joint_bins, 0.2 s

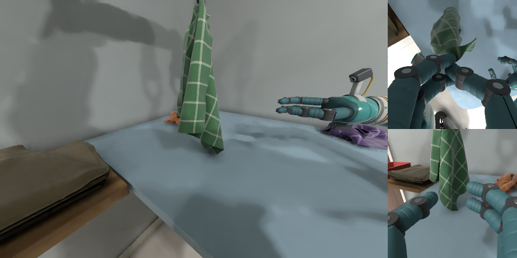R joints 49 51 -21 77 144 -73 2, 529 -153 105, 0 100 -1, 100 0 -1, 35, tips 0 -27 145, 12 25 147, -12 25 147. L joints 136 44 -79 69 -65 105 2, 522 54 329, 0 -1 -100, 55 -83 1, 0, tips 0 0 141, 12 -4 146, -12 4 142. Torso joints 424. Base. Head 10 22. Camera 193 16 174, 91 16 -38, 17 -98 0

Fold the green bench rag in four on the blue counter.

128 128 128 128 128 128 128 72 128 128 128 128 128 128 128 128 128 128 128 128 128 128 128 128 0 128 128 128 128 128 128 128 128 128 128 128 128 128 128 128
